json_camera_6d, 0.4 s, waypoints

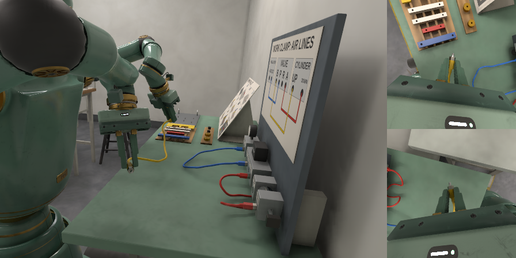R -145 76 535, 15 98 -14, -93 10 -35, 14. L -85 -42 921, 26 76 60, 79 18 -58, 14. Base. Camera 368, 7 -95 -30
{"right": {"position": [-0.145, 0.076, 0.535], "rotation": [0.333, -0.181, -0.925, -0.930, 0.098, -0.354], "gripper": 0.014}, "left": {"position": [-0.085, -0.042, 0.921], "rotation": [0.551, -0.623, 0.555, 0.793, 0.184, -0.581], "gripper": 0.014}, "base": [0.000, 0.000, 0.000]}

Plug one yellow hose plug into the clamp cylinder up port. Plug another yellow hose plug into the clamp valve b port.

{"right": {"position": [-0.017, 0.067, 0.544], "rotation": [0.647, -0.217, -0.731, -0.675, 0.285, -0.681], "gripper": 0.000}, "left": {"position": [0.027, -0.025, 0.841], "rotation": [0.797, -0.529, 0.293, 0.447, 0.190, -0.874], "gripper": 0.000}, "base": [0.000, 0.000, 0.000]}
